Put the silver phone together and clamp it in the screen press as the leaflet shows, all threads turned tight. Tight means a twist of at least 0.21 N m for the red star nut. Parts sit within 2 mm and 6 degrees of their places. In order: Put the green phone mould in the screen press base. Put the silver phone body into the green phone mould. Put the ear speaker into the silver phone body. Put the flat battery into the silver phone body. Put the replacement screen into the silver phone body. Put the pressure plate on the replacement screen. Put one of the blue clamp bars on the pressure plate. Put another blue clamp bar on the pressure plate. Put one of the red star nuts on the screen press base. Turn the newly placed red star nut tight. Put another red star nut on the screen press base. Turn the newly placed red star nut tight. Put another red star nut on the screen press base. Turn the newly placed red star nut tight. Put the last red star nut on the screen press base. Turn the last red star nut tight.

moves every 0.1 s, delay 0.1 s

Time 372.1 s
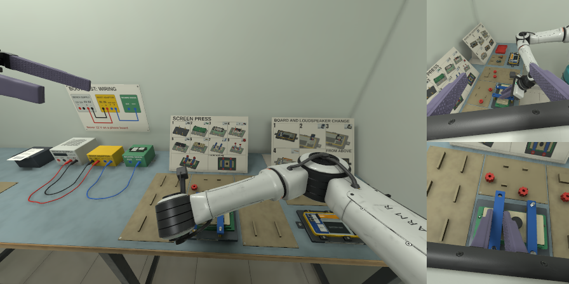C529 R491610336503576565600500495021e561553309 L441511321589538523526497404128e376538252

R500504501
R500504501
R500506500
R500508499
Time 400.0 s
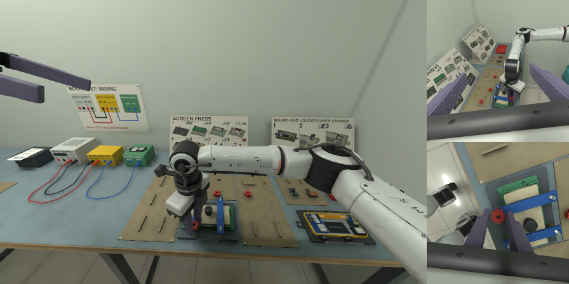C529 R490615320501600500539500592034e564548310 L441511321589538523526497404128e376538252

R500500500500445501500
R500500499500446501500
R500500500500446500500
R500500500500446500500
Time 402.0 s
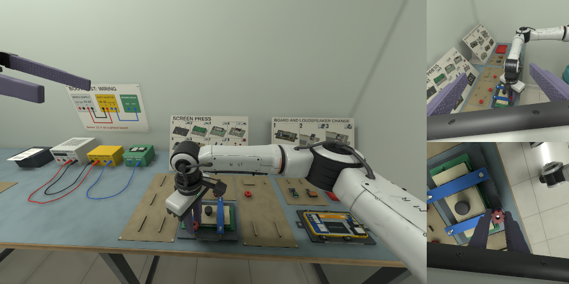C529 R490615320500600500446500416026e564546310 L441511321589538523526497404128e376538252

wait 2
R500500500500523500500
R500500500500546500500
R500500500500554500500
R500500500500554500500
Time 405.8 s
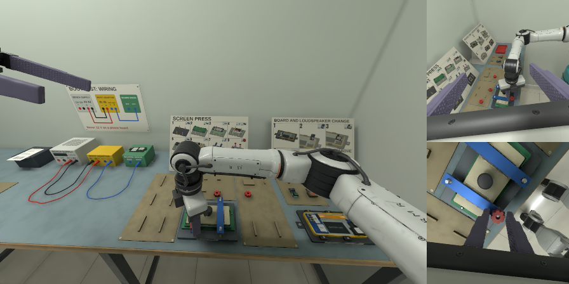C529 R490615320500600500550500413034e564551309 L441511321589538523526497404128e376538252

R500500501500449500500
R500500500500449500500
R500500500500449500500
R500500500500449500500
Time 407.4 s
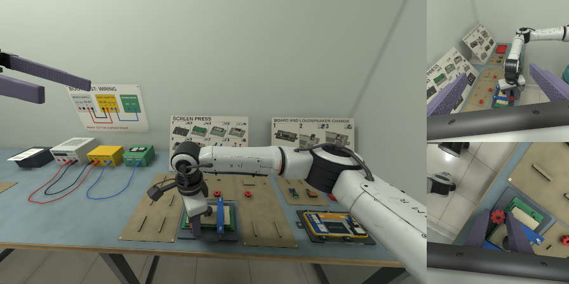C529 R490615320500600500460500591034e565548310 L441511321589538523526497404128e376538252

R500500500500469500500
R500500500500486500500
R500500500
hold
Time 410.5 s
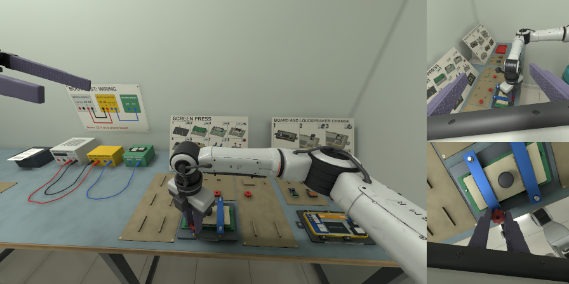C529 R490615320500600500577500436026e564549310 L441511321589538523526497404128e376538252

R500500500500523500500
hold
hold
R501500500500502500513
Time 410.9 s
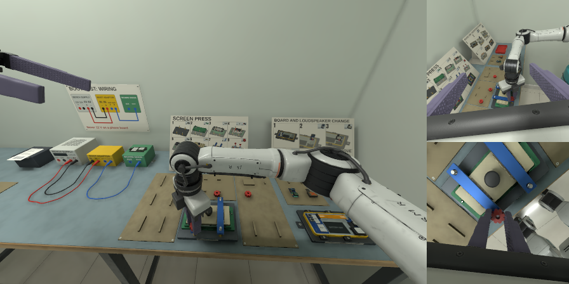C529 R490615320500600500557500418027e564550310 L441511321589538523526497404128e376538252

hold
hold
hold
hold
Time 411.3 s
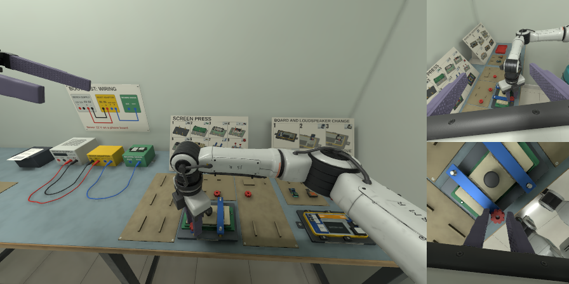C529 R490615320500600500556500417040e564550310 L441511321589538523526497404128e376538252

hold
hold
hold
R499486500
R502475502500498500503
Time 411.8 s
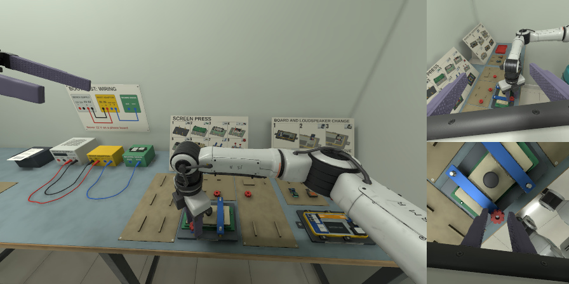C529 R490615320500600500556500417040e564550310 L441511321589538523526497404128e376538252

R513478509500488500500
R526488519500477500500
R535496526499468500500
R541502530499462500500
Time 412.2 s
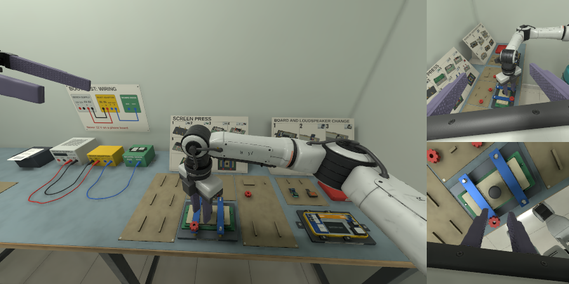C529 R498606326500600500575500433042e569545310 L441511321589538523526497404128e376538252

R543505532500460500500
R543507533500460500500
R543509532500461500500
R543510532501461500500
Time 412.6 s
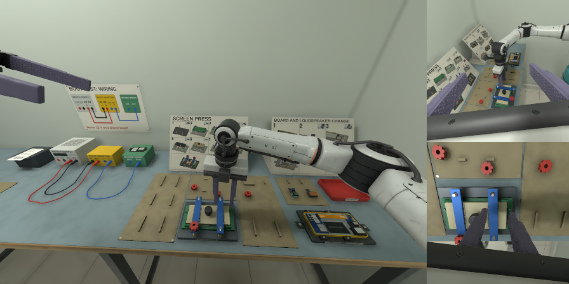C529 R515608338500600499598500480043e583546308 L441511321589538523526497404128e376538252

R542511532501461500500
R541512531501461500500
R538514528501464500500
R533515524500469499500
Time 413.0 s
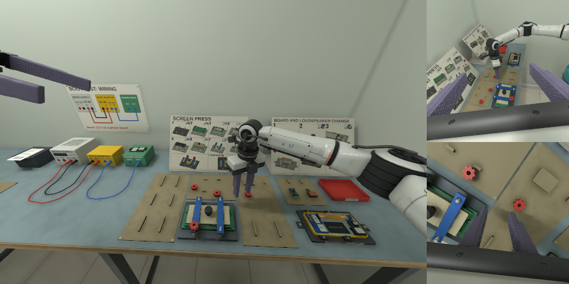C529 R536614353499600500589501545043e592548305 L441511321589538523526497404128e376538252

R522513516500479499500
R510509508501490500500
R504505503501496500500
hold
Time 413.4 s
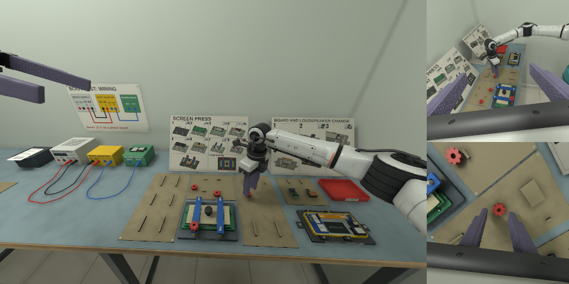C529 R544619359500600500574500567043e594550304 L441511321589538523526497404128e376538252

hold
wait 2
R498507502500500500495
R496514504
R496514503
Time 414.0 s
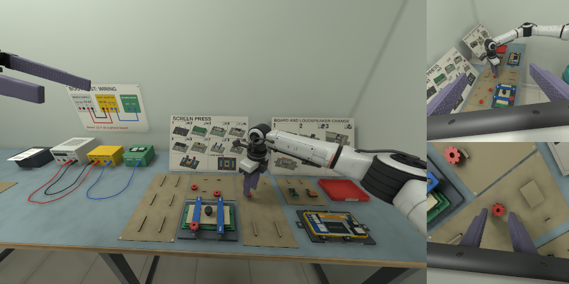C529 R544620360500600500574500567043e594551304 L441511321589538523526497404128e376538252

R498508502500500500495
R500504501
R500502500
hold
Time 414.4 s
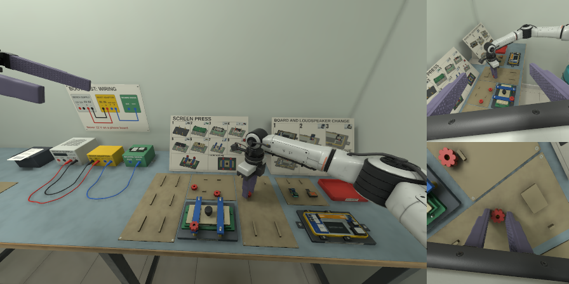C529 R543625361500600500574500567033e592553304 L441511321589538523526497404128e376538252

hold
R500500500500500500495
hold
R500500500500500500495
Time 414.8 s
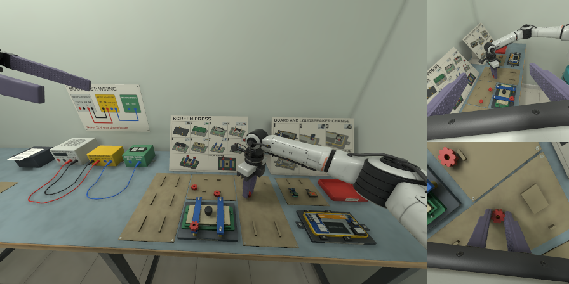C529 R543625361500600500574500567028e592553304 L441511321589538523526497404128e376538252

hold
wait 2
R500487500500500500495
R499474500500498500500
R496470499500490500500
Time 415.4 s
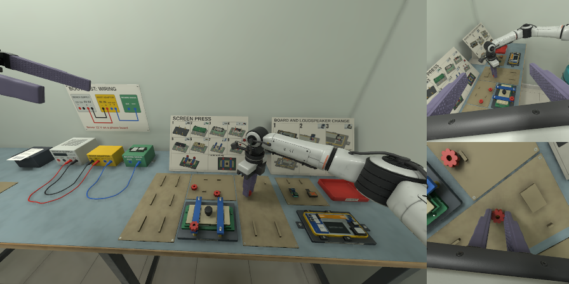C529 R543621361500600500574500568026e592552304 L441511321589538523526497404128e376538252

R492473497500478500500
R488480495500465500500
R485488494500456500500
R483492494500453500500
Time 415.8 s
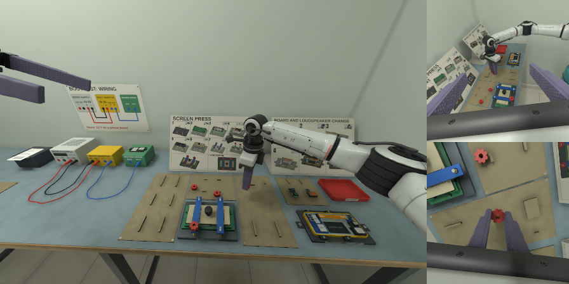C529 R539611359500600500540500592026e592547305 L441511321589538523526497404128e376538252

R482494494500453500500
R483495494500452500500
R483496494500452500500
R483496494500452500500
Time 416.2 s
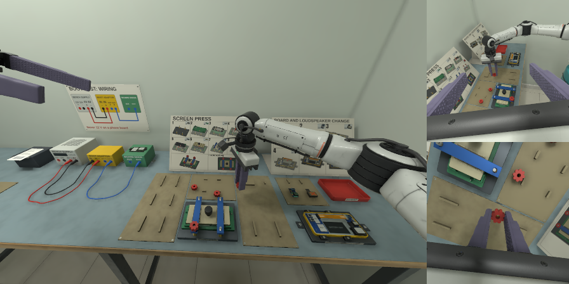C529 R532608357500600500477500597026e588545306 L441511321589538523526497404128e376538252

R483497494500452500500
R483497494500452500500
R483497494500452500500
R483498494500452500500
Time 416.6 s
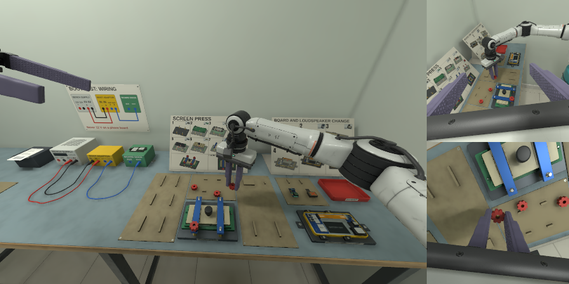C529 R523607354500600500412500548026e583545308 L441511321589538523526497404128e376538252

R483499494500452500500
R483500494500452500500
R483501494500452500500
R484502494500455500500
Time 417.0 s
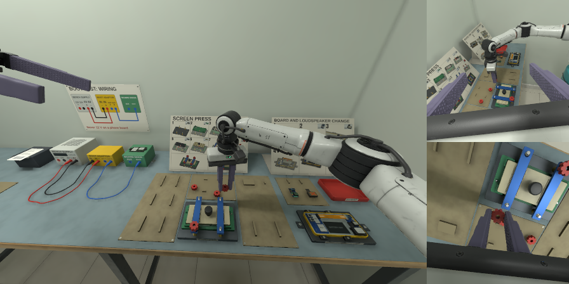C529 R517606351500600500401500485026e578544309 L441511321589538523526497404128e376538252

R486503495500461500500
R491505497500473500500
R495505498500485500500
R498503499500493500500
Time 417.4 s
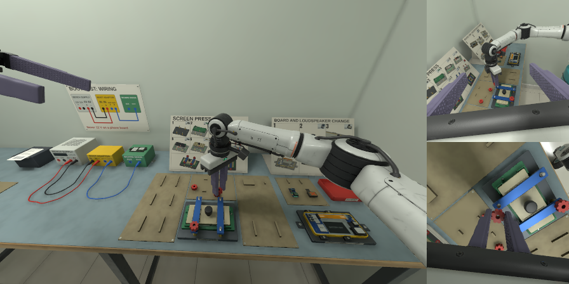C529 R511608349500600500425500434026e574545309 L441511321589538523526497404128e376538252

hold
hold
R503502497
R506504495
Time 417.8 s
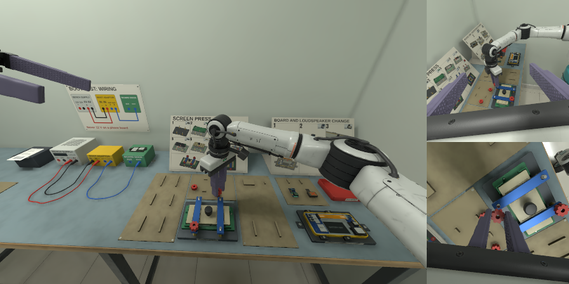C529 R510609349500600500429500429026e574545309 L441511321589538523526497404128e376538252

R505504495
R503504496
R502505498
R501505500
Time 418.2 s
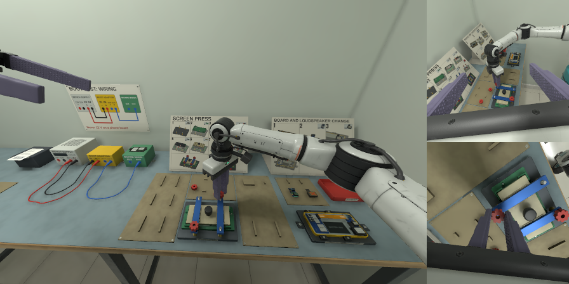C529 R512610347500600500429500429026e577546309 L441511321589538523526497404128e376538252

R500505500
R500505500
R500505500
R500504500
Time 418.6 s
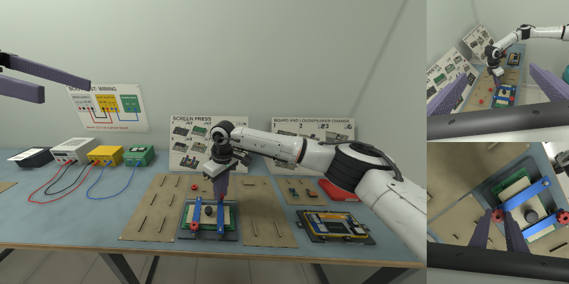C529 R512613347500600500429500429026e577547309 L441511321589538523526497404128e376538252

hold
hold
R500502500500522500500
R500502500500545500500
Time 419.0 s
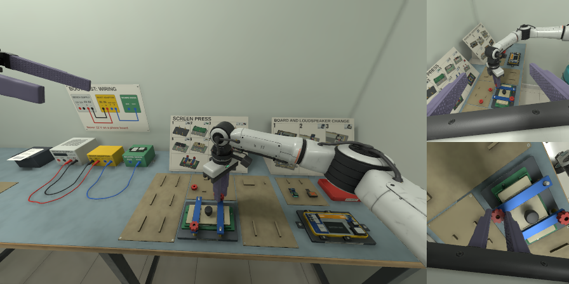C529 R512613347500600500426500433026e577547309 L441511321589538523526497404128e376538252

R500502500500552500500
R500501500500553500500
R500501500500553500500
R500501500500553500500e501497500
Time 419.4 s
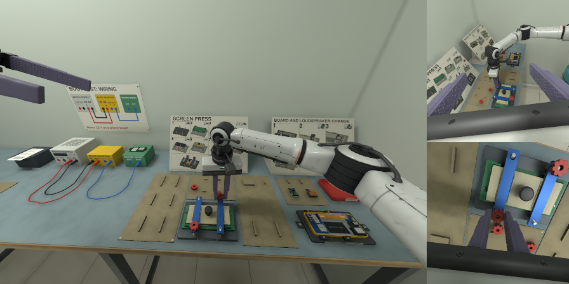C529 R512613347500600500400500505026e577548309 L441511321589538523526497404128e376538252

R500501500500553500500
R501501500500553500500
R501501500500552500500
R501501500500552500500
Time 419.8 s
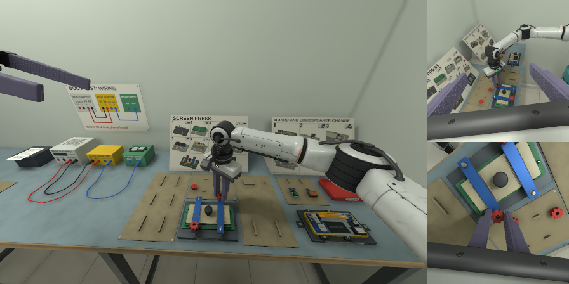C529 R512613347500600500435500576026e577547309 L441510321589538523526497404128e377538253

R501501500500553500500
R501501500500553500500
R501501500500552500500
R501501500500552500500
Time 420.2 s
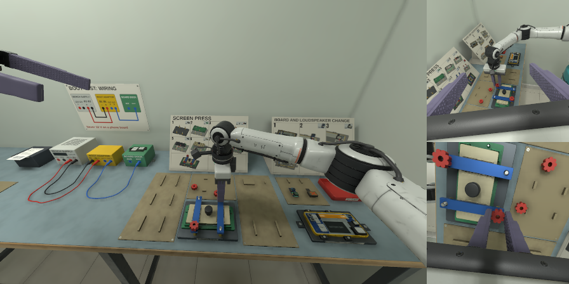C529 R512613347500600500510500599026e577547309 L441510321589538523526497404128e377538253

R501501500500553500500
R501501499500553500500
R501501499499553500500
R501501499499552500500
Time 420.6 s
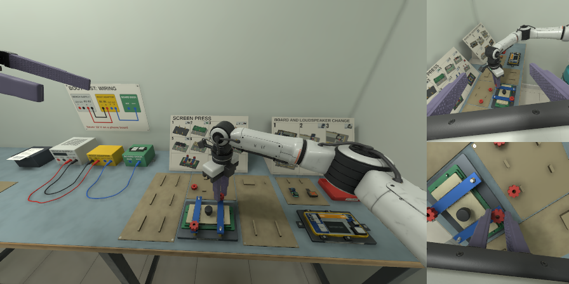C529 R512613347500600500579500561026e577548309 L441510321589538523526497404128e377538253

R501501499500552500500
R501501499500553500500
R500501499499553500500
R500501499499552500500
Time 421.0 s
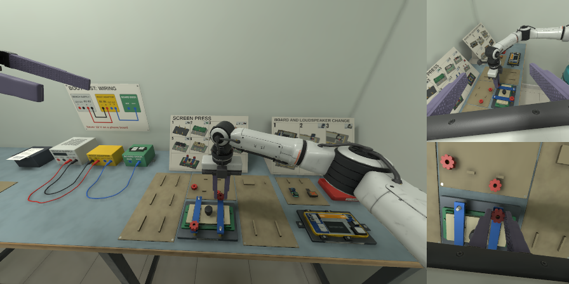C529 R512613347500600500599500485026e577549309 L441510321589538523526497404128e377538253

R500501499500552500500
R500501499500553500500
R500501499500553500500
R500501499500552500500
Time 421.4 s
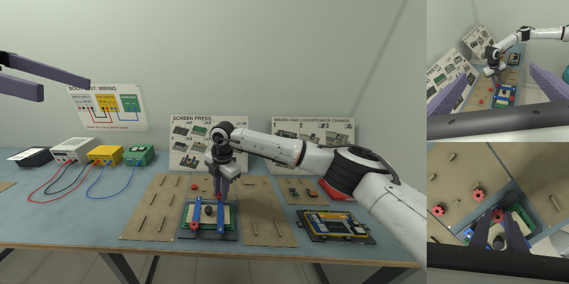C529 R512613347500600500557500418026e577549309 L441510321589538523526497404128e377538253

R500501499500552500500
R500501499500549500510
R500501500500532500505
R500500500500514500508
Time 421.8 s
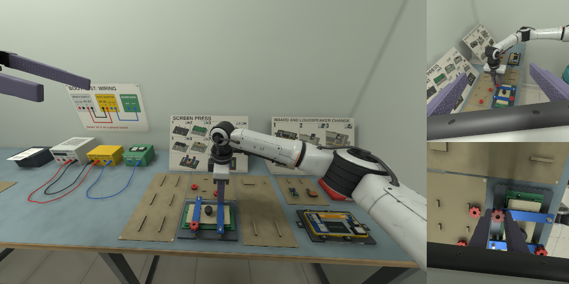C529 R512613347500600500487500401030e577550309 L441510321589538523526497404128e377538253

hold
R500499500500497500500
R500500500500477500500
R500500500500456500500
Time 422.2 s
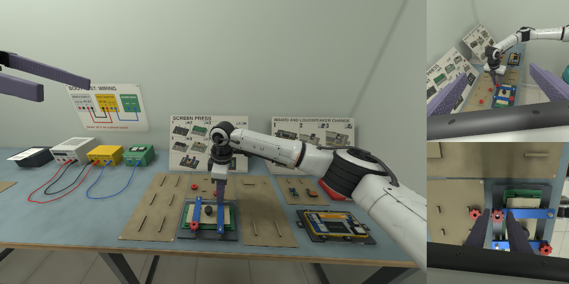C529 R512613347500600500487500401034e577551309 L441510321589538523526497404128e377538253

R500500500500447500500
R500500500500446500500
R500500500500446500500
R500500500500446500500
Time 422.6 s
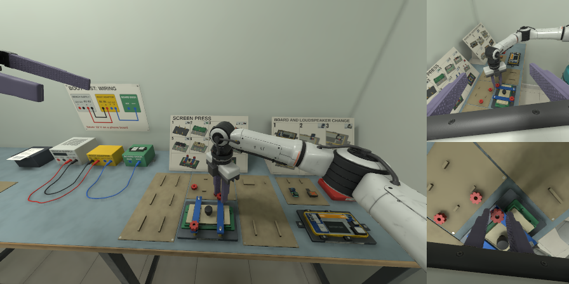C529 R512613347500600500562500421034e577550309 L441510321589538523526497404128e377538253

R500500500500446500500
R500500500500445500500
R500500501500445500500
R500500501500446500500
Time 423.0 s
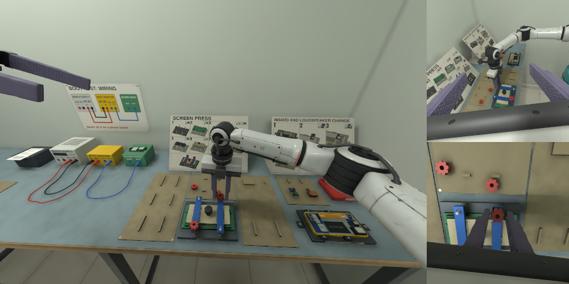C529 R512613347500600500600500494034e577549309 L441510321589538523526497404128e377538253

R499500500500446500500
R499500500500446500500
R500500500499446500500
R500500500499446500500
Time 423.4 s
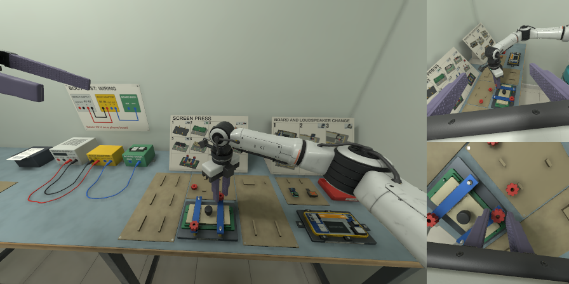C529 R512613347500600500572500570034e577548309 L441510321589538523526497404128e377538253

R500500500500445500500
R500500500500445501500
R500500500500446500500
R500500500500446500500
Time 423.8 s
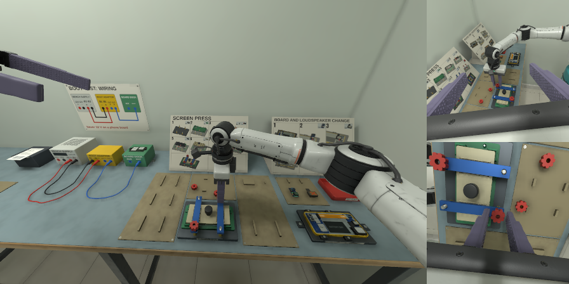C529 R512613347500600500496500600034e577548309 L441510321589538523526497404128e377538253

R500500500500446500500
R501500500500446500500
R500500500500446500500
R500500500500446500500
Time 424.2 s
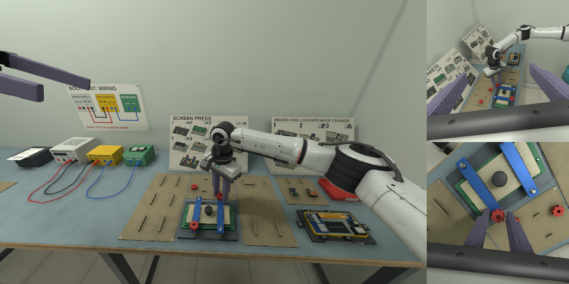C529 R512613347500600500430500572034e577547309 L441510321589538523526497404128e377538253

R500500500500445500500
R500500500500445500500
R500500500500446500500
R500500500500449500495
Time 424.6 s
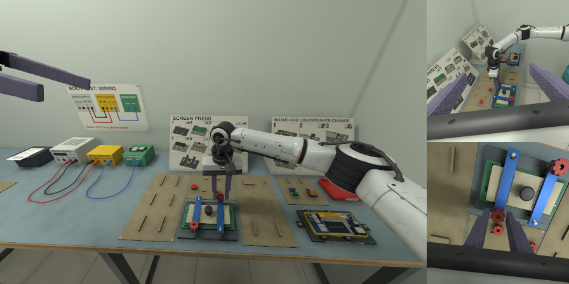C529 R512613347500600500401500485034e577547309 L441510321589538523526497404128e377538253

R500501500500464500500
R500501500500482499500
R500501500500493499500
R500500500500498500495
